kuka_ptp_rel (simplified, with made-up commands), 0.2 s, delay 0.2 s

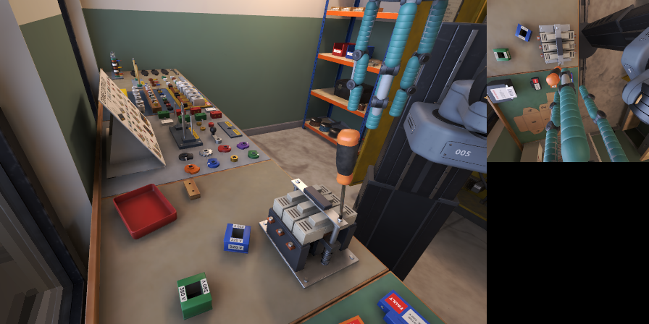R joints 8 47 2 102 -33 99 7, 348 -232 1230, -10 5 -99, -99 2 10, 53. Torso joints 881. Base. Camera 739 -276 1345, -78 -32 -54, -41 91 4

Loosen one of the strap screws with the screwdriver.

PTP_REL {A1 0.36, A2 -0.28, A3 4.69, A4 -5.48, A5 -1.29, A6 4.33, A7 13.31}
GRIP(59.9)
